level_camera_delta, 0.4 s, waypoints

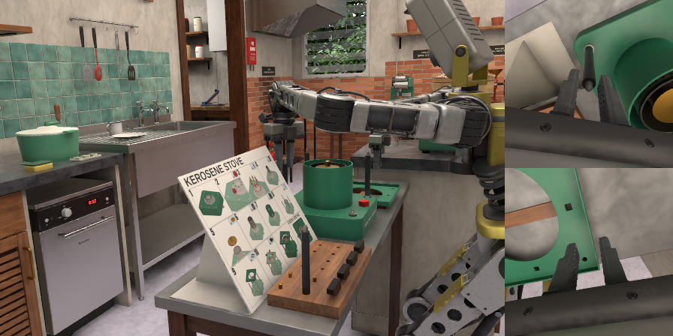R 468 340 1635, 0 100 0, 45 0 89, 26. L 86 245 1245, 0 100 0, 88 0 47, 24. Base. Camera 1207, -1 20 98, 100 4 0

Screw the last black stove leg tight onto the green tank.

L501456467500482500508
